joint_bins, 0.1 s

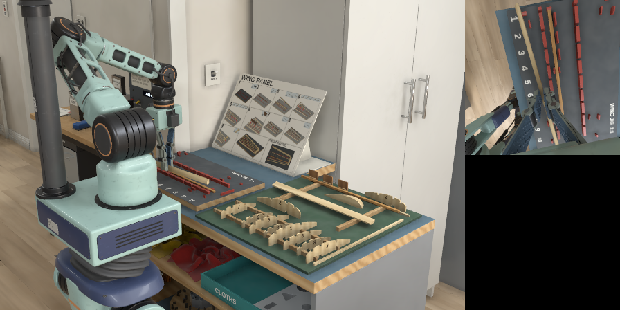R joints -91 60 -67 100 62 65 87, 381 364 78, 0 0 -100, 99 11 0, 8. Torso joints 431. Base. Camera -592 -1081 701, 62 72 -33, 76 -65 -1

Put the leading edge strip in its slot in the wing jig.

128 129 130 129 130 126 128 0 128 128 128 128
